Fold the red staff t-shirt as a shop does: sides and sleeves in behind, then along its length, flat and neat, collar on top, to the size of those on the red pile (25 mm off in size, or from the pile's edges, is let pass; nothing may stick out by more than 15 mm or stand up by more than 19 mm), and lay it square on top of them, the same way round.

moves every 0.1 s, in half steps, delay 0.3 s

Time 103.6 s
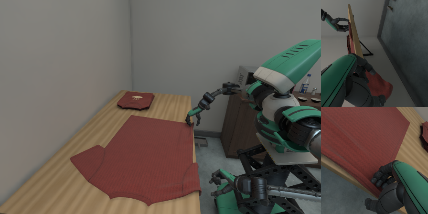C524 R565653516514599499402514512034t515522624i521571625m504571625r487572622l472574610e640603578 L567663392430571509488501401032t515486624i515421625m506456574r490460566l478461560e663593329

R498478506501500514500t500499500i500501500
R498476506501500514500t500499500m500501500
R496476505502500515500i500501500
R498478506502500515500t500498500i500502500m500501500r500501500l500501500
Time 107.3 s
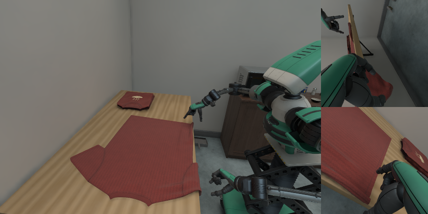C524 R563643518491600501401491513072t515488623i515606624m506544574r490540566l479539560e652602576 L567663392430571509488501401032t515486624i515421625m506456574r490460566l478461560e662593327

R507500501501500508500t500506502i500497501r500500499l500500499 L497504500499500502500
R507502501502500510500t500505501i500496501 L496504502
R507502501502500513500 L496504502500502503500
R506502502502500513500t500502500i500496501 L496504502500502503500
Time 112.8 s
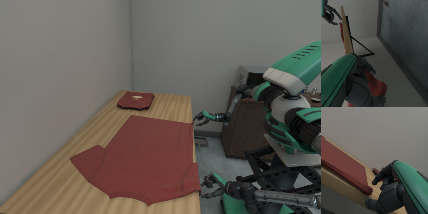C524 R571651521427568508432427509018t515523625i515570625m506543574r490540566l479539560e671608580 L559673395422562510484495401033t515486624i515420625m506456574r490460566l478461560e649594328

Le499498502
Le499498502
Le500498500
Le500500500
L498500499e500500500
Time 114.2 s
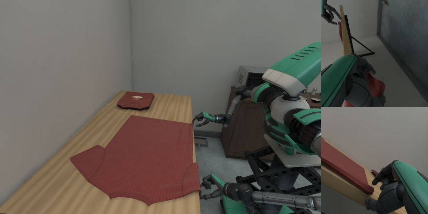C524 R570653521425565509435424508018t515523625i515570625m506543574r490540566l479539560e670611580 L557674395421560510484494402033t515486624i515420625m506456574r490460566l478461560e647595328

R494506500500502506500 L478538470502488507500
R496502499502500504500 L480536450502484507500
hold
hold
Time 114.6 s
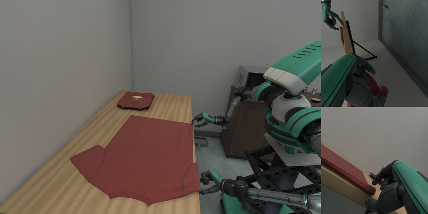C524 R569654521421560510440420508018t515523625i515570625m506543574r490540566l479539560e668612578 L555674402420558515477494403033t515486624i515420625m506456574r490460566l478461560e644599330

hold
hold
hold
hold
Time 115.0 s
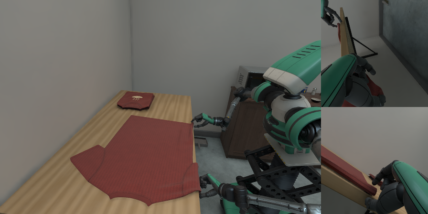C524 R568654520420559510442419507018t515523625i515570625m506543574r490540566l479539560e668613578 L553678397418556512482494402032t515486624i515421625m506456574r490460566l478461560e651611331

hold
hold
hold
hold
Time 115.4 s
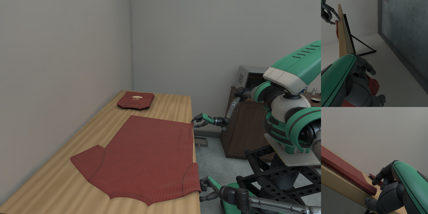C524 R568654520420559510442419507018t515523625i515570625m506543574r490540566l479539560e668613578 L553678396417555510484494402032t515486624i515421625m506456574r490460566l478461560e652611331

hold
hold
hold
hold
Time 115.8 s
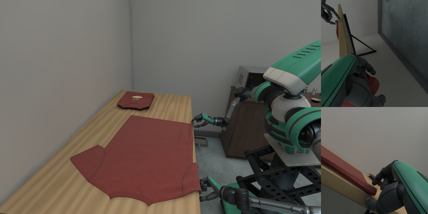C524 R568654520420559510442419507018t515523625i515570625m506543574r490540566l479539560e668613578 L553678396417555510484494402032t515486624i515421625m506456574r490460566l478461560e652611331

hold
hold
Rt500502500i500499500 Lt500498500i500502500
Rt500505499i500496499r500500499l500500499 Lt500496500i500504500
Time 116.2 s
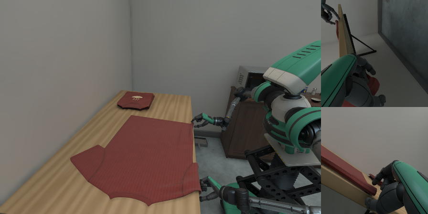C524 R568654520420559510442419507018t515523625i515570625m506543574r490540566l479539560e668613578 L553678396417555510484494402032t515486624i515421625m506456574r490460566l478461560e652611331

Rt500502500i500499500r499500500l500499500 Lt500499500i500501500
Rr499500500 Lt500494499i500505499
Rt500501500i499500500r500500501 Lt500498500i500502500
Rt500503500i500498500r501500500 Lt500497500i500503500
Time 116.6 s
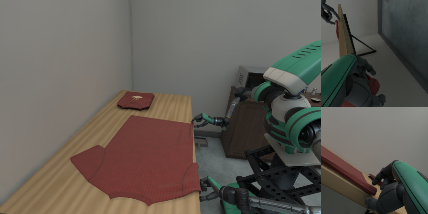C524 R568654520420559510442419507016t515525624i515569625m506543574r490540566l479539560e668613578 L553678396417555510484494402030t515484624i515423625m506456574r490460566l478461560e652611331

Rt501509498i501491498m500500498r500501498l501501498 Lt500500501i500500501
Rt500501500i500499500m500500501r500500499l500501500 Lt500495500i500504500
Rt500506499i500494499m500500499r500500499l500501499 Lt500498500i500501500
Rt499498501i499503501m500500501r500500501l500500501 Lt500496499i500503499
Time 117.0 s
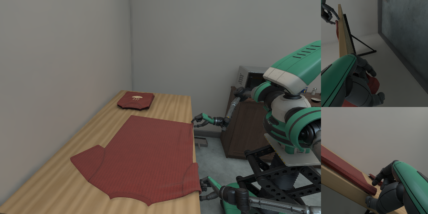C524 R568654520420559510442419507014t515527624i515568625m506543574r490540566l478538560e668613578 L553678396417555510484494402024t515481624i515426625m506456574r490460566l478461560e652611331

Rt500501500i500499500 Lt500501500i500501500
Rt501507498i501493498m500500498r500501498l501500498 Lt500501500
Rt501512496i502487496m500500497r500500497 Lt500499500
Rt502516495i503484495m500500497 Li500501500
Rt501512496i502488496m500500497r500500497l501500498 Lt500492499i500507499m500500499r500500499l501500499
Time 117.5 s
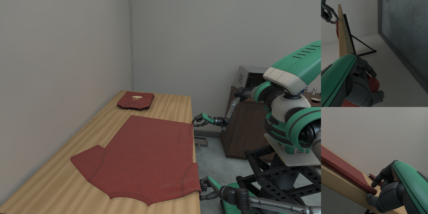C524 R568654520420559510442419507008t515531624i515564625m506543574r490540566l479539559e668613578 L553678396417555510484494402019t515477624i515428625m506457574r490460566l478461560e652611331

Rt501510497m500500497r500500497l500500498 Lt499500500i499500500m500500501r499500500l501500500
Rt501509497i501493497m500500497l500500498 Lt500493499i500507499m500500499r500500499l500500499
Rt500506499i500495499m500500497r500500497l500500498 Lt500503501i500499501m500500501r500500501l500500501
Rm500500497l500501498 Lt500500501i500501500
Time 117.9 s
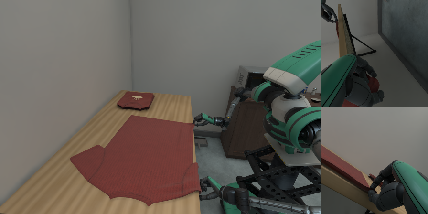C524 R568654520420559510442419507000t516540621i517554622m506543570r490540563l479539557e668613578 L553678396417555510484494402017t515475624i516430625m506457574r490460566l478461559e652611331

Rt501506498m500500497r500501497l500501498 Lt500499500i500501500
Rt501505499m500500497l500501498 Lt501489497i501510497m500500498r500500498l500500498
Rt501502500i501498500r500501498l500501498 Lt502483495i502516496m500500497r500500497l501500497
Ri500498500m500501498r499501499 Lt501485496i502515496m500500497
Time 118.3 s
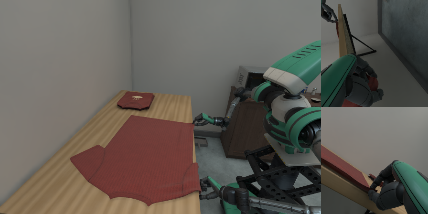C524 R568654520420559510442419507000t515541622i517554623m506543567r490540559l479540554e668613578 L553678396417555510484494402015t515474624i515432625m506457574r490460566l479461560e652611331

Rt501508498i501493498m500501499 Lt501488497i502511497m500500497r500500497l501499497
Rt501510497i501491497r499502499 Lt500492498i501508498m500500497r500500497
Rt502514494i503486494 Lt500491497i501509497m500500497l500500498
Rt502515494i503485494r500501499 Lt500490496i501510496m500500497r500500497l500500498
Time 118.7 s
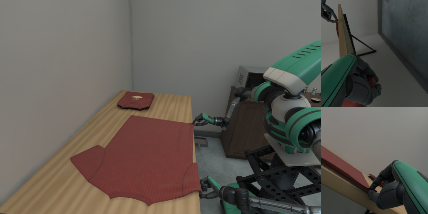C524 R568654520420559510442419507000t515540623i517555624m507544564r490541557l478541552e668613578 L553678396417555510484494402000t516460621i517445622m506457572r490460564l479461557e652611331

Lt501489496i502511496m500500497l500500498
Lm500500497r500499497l500499498
Lt501489496i502512496m500500497r500499497l500499498
Ri501485493 Lt501488496m500500497l500499498
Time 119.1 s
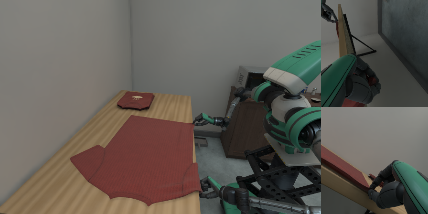C524 R568654520420559510442419507000t516541623i518554624m507544563r490543556l478541551e668613578 L553678396417555510484494402000t516459621i517445623m506457568r490460561l479460555e652611331

Lm500499498r500499498
Li502513495m500499498l500499499
Lt501487495r499499499
Li502514494m500499499r499498499
hold
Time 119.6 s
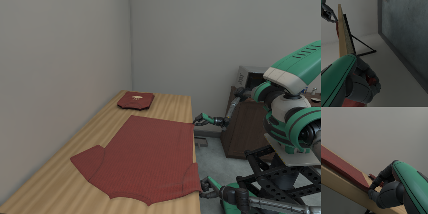C524 R568654520420559510442419507000t516541623i517553624m507544563r490543556l478541551e668613578 L553678396417555510484494402000t516459622i517445624m507456564r490459557l478459552e652611331

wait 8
Lt503490496
Li501511496
Lt502495499i500507498m500500502r500501502l500501501
Lt501505502i499498501m500501507r500501503l501503503
Lt501512503i499490502m500501507r500502508l501502507
Lt501509502i499492501m500501509r500501505
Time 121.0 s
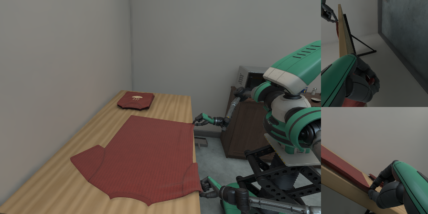C524 R568654520420559510442419507000t516541623i517553624m507544563r490543556l478541551e668613578 L553678396417555510484494402000t514456621i517447624m507455562r490457556l478458551e652611331

L500498500t500512501i499489501l500500505
L500498500501498498500t500503500i499497500m500501504r500500502l500500502
Lt500507500i499494500r500500502
Lt500502500i500498500r500500502l501500501
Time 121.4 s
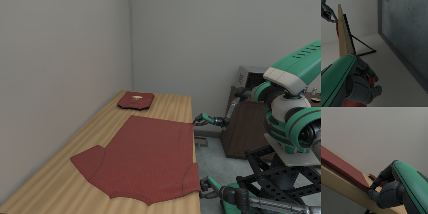C524 R568654520420559510442419507000t516541623i517553624m507544563r490543556l478541551e668613578 L553678396417555510484494402003t515466624i516440625m507456571r490459563l479461558e652611331

L503498500t500508500i500492500r500500502
L506496500t500502500i500498500
L507494498t500507500i500493500r500501501
Rt501514494i502487494 L507496498t500503500i500498500
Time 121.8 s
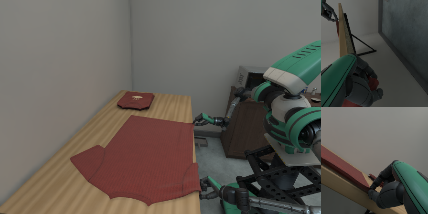C524 R568654520420559510442419507000t516541623i517553624m507544563r490543556l478541551e668613578 L553678396418556510484495401012t515472624i515434625m507457574r490459565l479461559e652611331

Rt501515494i502486494 L507496498t500507500i500493500
Ri503485494 L506494500t500503500i500498500
L506494500t500506500i500494500e507498498
L505496497e508502499
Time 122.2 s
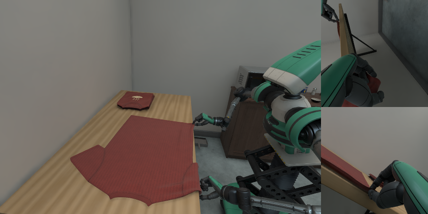C524 R568654520420559510442419507000t515541623i517553624m507544563r490543556l478541551e668613578 L554677395418556510484495401020t515478624i515428625m507457574r490460566l479461560e653610330

Rt501516493 L504498498e506502500
Ri501485493 Le503500500
hold
hold
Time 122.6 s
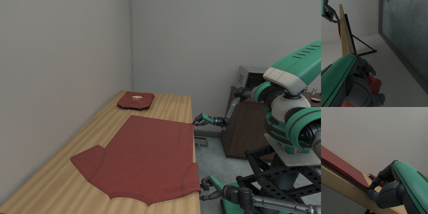C524 R568654520420559510442419507000t517541623i519553624m507544563r490543556l478541551e668613578 L555676395418556510484495401029t515484624i515422625m507457574r490460566l479461560e654609330

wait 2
L501496498t501499500
L503494497498502499500t501497500i500503500
L501494496t500496500
L501492496t500490499i500509499m500500498r500500498l500500498
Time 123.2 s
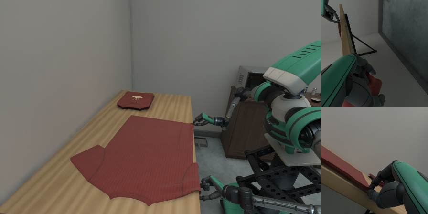C524 R568654520420559510442419507000t517541623i520553624m507544563r490543556l478541551e668613578 L555676395418556510484495401030t515484624i515422625m507457574r490460566l479461560e655609330

Lt500499500i500502500m500499500r500500501l500501500
Lt500502500i500499500r500500501l500500501
Ll500500501
Lt500499500i500502500
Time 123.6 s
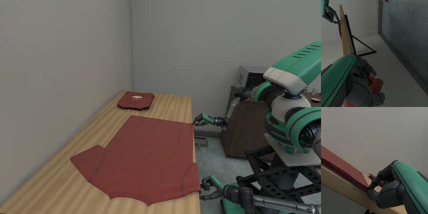C524 R568654520420559510442419507000t517541623i520553624m507544563r490543556l478541551e668613578 L555675394418556510484494402024t515480624i515426625m507457574r490460565l479461559e654607329

Lt500491499i500509499m500500499r500500498l500500498
Lt500498500i500501500m500501500r500500499l501500500
Lt501492499i501507499m500501499r500500498l500500499
Lt500501501i500498501m500500501r500500501l500500501
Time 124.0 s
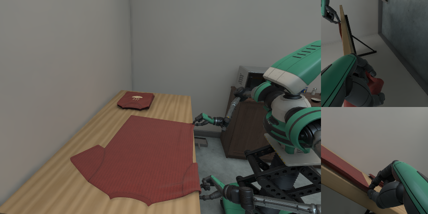C524 R568654520420559510442419507000t517541623i520553624m507544563r490543556l478541551e668613578 L556675394418556510484494402026t515481624i515425625m507456574r490460566l479461560e655607329

Lt500497500i500504500
Lt500492498i500509498m500500498r500499498l501499498
Lt501489498i501512497m500500497r500500497
Lt501488497i502512497
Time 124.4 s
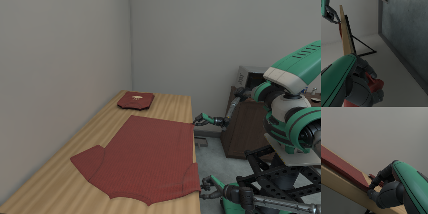C524 R568654520420559510442419507000t517541623i520553624m507544563r490543556l478541551e668613578 L556675394418556510484494402015t516474623i516432625m507457573r490460565l478461559e655607329

Lt501494499i501506499m500500497r500500497l501500498
Lt500492498i501508498m500500497r500500497l500500498
Lt500496499i500504499m500500497l500500498
Lt500492498i501508498m500500497r500500497l500500498
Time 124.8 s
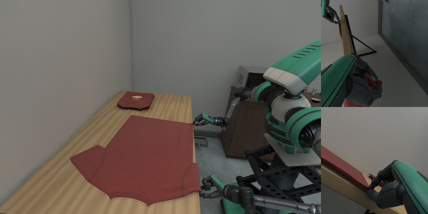C524 R568654520420559510442419507000t517541623i520553624m507544563r490543556l478541551e668613578 L556675394418556510484494402001t516465622i517442623m507457571r490460563l479460557e655607329

Lt500495499i500504499m500500497l500499498
Lt501492498i501507498m500500497r500499497l500499498
Li501507498m500500497l500499498
Lt501490497i502509497m500499498r500499498l500499498
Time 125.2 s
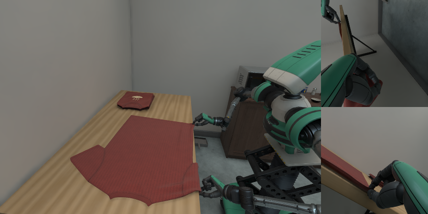C524 R568654520420559510442419507000t517541623i520553624m507544563r490543556l478541551e668613578 L556675394418556510484494402000t516460621i517448622m507456568r490460560l479460555e655607329

Lt501490497i502510496m500499498
Lt501489496i502511495r500499499
Lt501489496
Lr499499499
Lt499506503i498494503m499501511r500502510l501503508
Lt500499501i499499501m499501510r500502509l501502507
Lt499506502i498493502l501502507
Lt500500501i500499500m500500503
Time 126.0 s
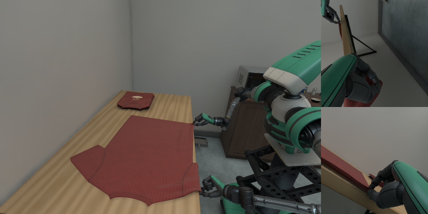C524 R568654520420559510442419507000t517541623i520553624m507544563r490543556l478541551e668613578 L556675394418556510484494402000t516458622i518448623m507455563r490458556l478458551e655607329

Lt499503501i499498501m500500502r500500501
Li500500501
hold
Lt500501500
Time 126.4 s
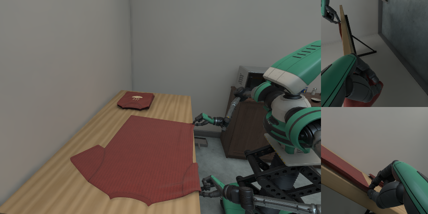C524 R568654520420559510442419507000t517541623i520553624m507544563r490543556l478541551e668613578 L556675394418556510484494402000t515462624i516443625m506456573r490460565l479461559e655607329

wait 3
L500498500500502500500t500504500i499496500
L501498498500504500500t500503500i499497500
L501498498500506500500t500507500i499493500
L501500498500506500500t500502500i500498500
L498500499500506500500t500506500i499493500
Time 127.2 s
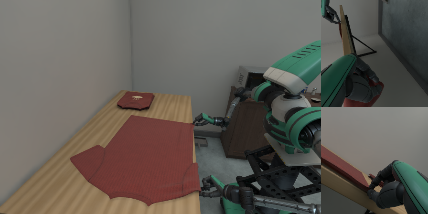C524 R568654520420559510442419507000t517541623i520553624m507544563r490543556l478541551e668613578 L556675394418556511483494402000t515464624i516443626m506457574r490460566l479461559e655607329

L498500499500504500500t500502500i499498500
L501500498500506500500t500507500i499493500
L501500498502506501500t500502500i500498500
L501498498502506501500t500506500i500493500
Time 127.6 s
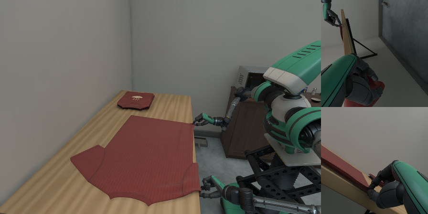C524 R568654520420559510442419507000t517541623i520553624m507544563r490543556l478541551e668613578 L556675394419556514479494402007t515469624i516438626m506456575r490460566l479461559e655608330

L500498500500504500500t500501500i500498500
L498498499500504500500t501506500i500493500
L501500498500506500500t501502500i500499500
L501498498500506500500t501507500i500493500e505514504
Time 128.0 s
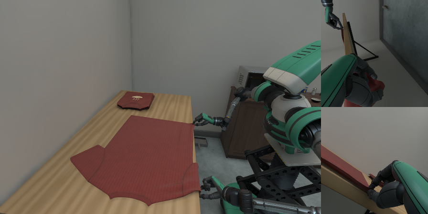C524 R568654520420559510442419507000t517541623i520553624m507544563r490543556l478541551e668613578 L556675394419556518475495403014t515474624i515433626m506456575r490460566l479461559e656610330

L500498500500506500500t500502500i500499500e506518505
L500500500500506500500t500507500i500493500
L498500499500506500500t500502500i500499500
L498500499500514500500t500506500i500494500
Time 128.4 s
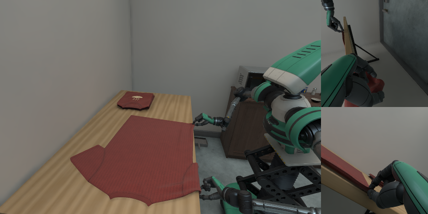C524 R568654520420559510442419507000t517541623i520553624m507544563r490543556l478541551e668613578 L556675394420556520472494404021t515478624i515428626m506456575r490460566l479461559e656611330

L497500497500520500500t500501500i500499500
L494498498500524503500t500504500i500496500
L494500498500526503500
L494500498500526500500
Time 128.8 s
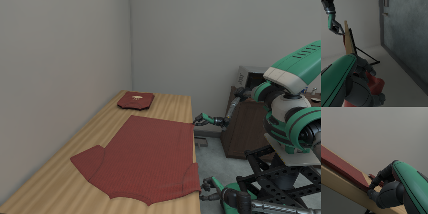C524 R568654520420559510442419507000t517541623i520553624m507544563r490543556l478541551e668613578 L556675394421556525466494406028t515483624i515423626m506456574r490460566l479461559e656614332

L493500499500526500500t500502500
L493500499500526500500i500499500
L493500499500524500500
L496498499500516500500
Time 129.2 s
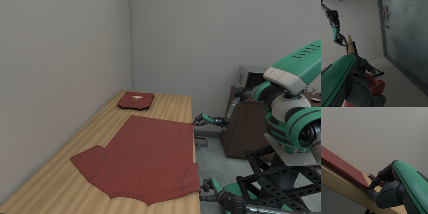C524 R568654520420559510442419507000t517541623i520553624m507544563r490543556l478541551e668613578 L555675394427556539450494414034t515487624i515420626m506456574r490460566l479461559e652620334

hold
Rt500516494
Rt500512496i499489496
Rt500513495i499488495
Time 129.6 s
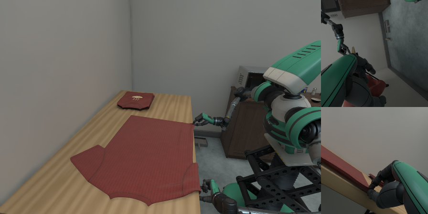C524 R568654520420559510441419507000t517541623i520553624m507544563r490543556l478541551e668613578 L554675394434556550437495423035t515488624i515419626m506456574r490460566l479461559e647624338

Rt500514494i500487494m500500501r500500501 L500500500
Rt502516494i502485494
Rt502517493i503484493
Rm500501499r500500499
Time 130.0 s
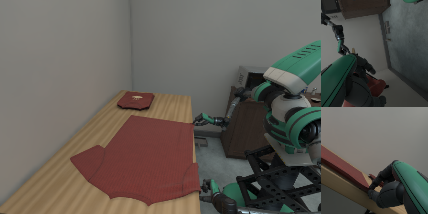C524 R568654520420559510442419507000t516541623i518553625m507544563r490543556l478541551e668613578 L554675394434556550437494423035t515488624i515419626m506456574r490460566l479461559e647624338

Rt500516494i499485493
Rt500515494i494489494
Rt502511496i494492496
Rt506512496i500488495m500499501r500500501
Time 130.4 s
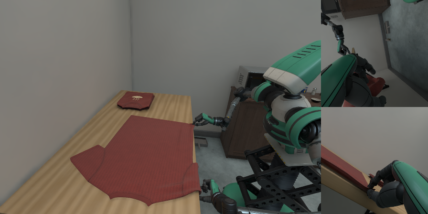C524 R568654520420559510442419507000t517541623i525551624m507545564r490543557l478541551e668613578 L554675394434556550437494423035t515488624i515419626m506456574r490460566l479461559e647624338

Rt507513495i502486494
Rt508514495i503485493
Rt507515494i502484493r500501499
Rm500501499
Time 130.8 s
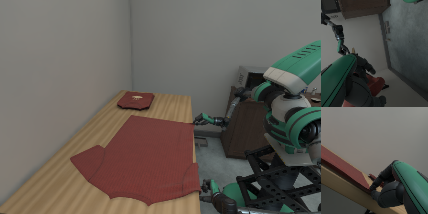C524 R568654520420559510442419507000t509544622i517553624m507545563r490543556l478541551e668613578 L554675394434556550437494423035t515488624i515419626m506456574r490460566l479461559e647624338

hold
Rt506513495i496488494
Ri496490495
hold
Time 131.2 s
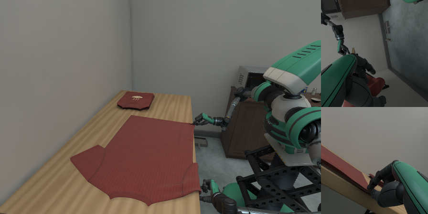C524 R568654520420559510442419507000t511546622i524549624m507545564r490543556l478541551e668613578 L554675394434556550437494423035t515488624i515419626m506456574r490460566l479461559e647624338

hold
Ri498489494
hold
Lt500498500i500502500
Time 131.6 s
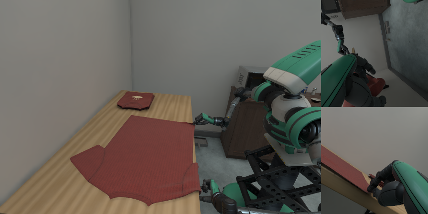C524 R568654520420559510442419507000t508550620i521548623m507545563r490543556l478541551e668613578 L554675394434556550437494423035t515488624i515419626m506456574r490460566l479461559e647624338

L497500497t500492499i500507499m500500499r500499499l500500499
L495498496t500496500i500504500m500500499r500499500l500500501
L494498498498498499500t500494500i500506500l500500499
L496498499t500501500i500499500m500500501r500500501l500500501
Lt500501500m500500501
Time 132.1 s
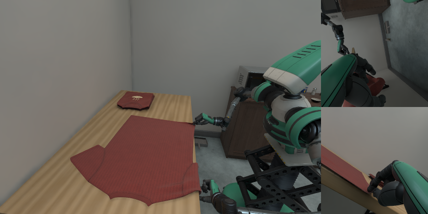C524 R568654520420559510442419507000t509550620i522547623m507545563r490543556l478541551e668613578 L553675394434556550437494423029t515484624i515423625m506456574r490460565l479461559e646624338

hold
Lt500499500i500501500
Lt500496500i500505500m500500499l500500499
Lt500499500i500501500m500500499
Lt500495500i500504500
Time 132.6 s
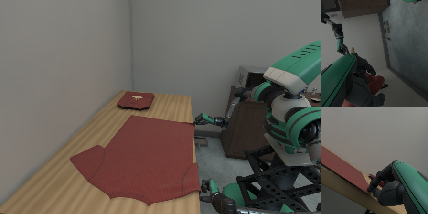C524 R568654520420559510442419507000t509550620i522547623m507545563r490543556l478541551e668613578 L553675394434556549437494422028t515483624i515423625m506457574r490460566l479461560e646624338

Lt501489498i501510498m500500497r500500497l500499498
Lt500501500i499500500m500500501r499500500l500500501
Lt500495499i500506499m500500501r500500499l501500500
Lt500490498i501511498m500500498r500500498l501500498
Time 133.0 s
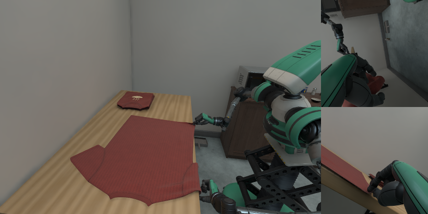C524 R568654520420559510442419507000t509550620i522547623m507545563r490543556l478541551e668613578 L553675394434556549437494422023t515480624i515427625m506457574r490460566l479461559e646624338

Lt501481496i502519495
Lt501484496i502516496r500500497
Lt501488497i501510497m500500497r500500497l500500498
Li501506499m500500497l500500498
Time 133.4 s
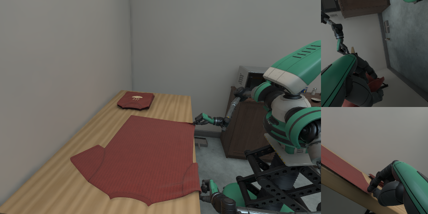C524 R568654520420559510442419507000t509550620i522547623m507545563r490543556l478541551e668613578 L553675394434556549437494422008t515470622i516437624m506457572r490460564l479461558e646624338

Lt501492498i501507498m500500497r500500497l500499498
Lt501491498i501508498m500500497r500500497l501499498
Lt501489497i501509497m500500497l500499498
Li502510497m500500497r500499497l500499498
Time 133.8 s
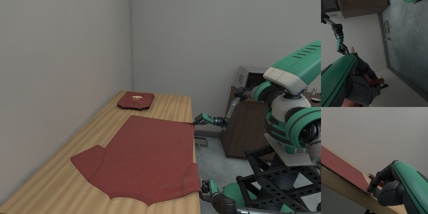C524 R568654520420559510442419507000t509550620i522547623m507545563r490543556l478541551e668613578 L553675394434556549437494422000t516461621i517446622m506457568r490460561l479461555e646624338

Lt501488496i502512496l500499498
Lt501487496m500499498
Li501512495r499499499l500499499
Lt501485495i502513495
Lr499498499
